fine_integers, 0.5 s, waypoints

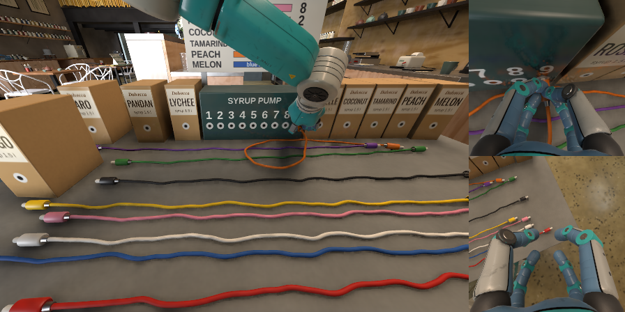R 467 -431 315, 59 6 -81, -49 -76 -42, 32, tips 0 -23 123, 23 0 123, 0 23 123, -23 0 123. L 669 95 64, 73 16 -67, 67 -39 64, 4, tips 0 -1 119, 7 0 122, 0 -19 123, -14 0 122. Base. Head 28 31. Camera 155 42 242, 75 40 -52, 47 -88 0
46657,-43087,31543,-25976,9185,-8137,3238,0,-2295,12316,2281,0,12297,0,2283,12298,-2280,0,12297,66912,9501,6442,21224,15182,10766,395,0,-125,11852,697,0,12164,0,-1860,12270,-1435,0,12151,0,0,0,4917,5486

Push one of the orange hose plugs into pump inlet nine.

46760,-43053,31508,-25986,9187,-8127,3230,0,-2300,12269,2313,0,12308,0,2313,12308,-2312,0,12308,67681,10135,6489,21164,15208,10870,0,0,-2125,9952,-2903,0,8464,0,2140,8871,2078,0,9042,3,0,4,4888,5474
